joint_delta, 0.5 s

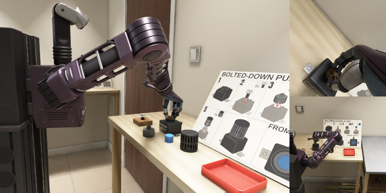R joints 123 31 -120 119 73 -50 72, 476 -14 922, 0 0 -100, 90 43 0, 25, tips 13 17 104, 20 54 106, 5 55 105, -8 34 55, -18 32 50. Torso joints 540. Base. Camera 223 -784 1128, 17 97 -16, 98 -17 3

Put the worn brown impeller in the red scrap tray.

R506501503498511498493483t501518496i499492497m500492497r500500496l502500497 B500500500
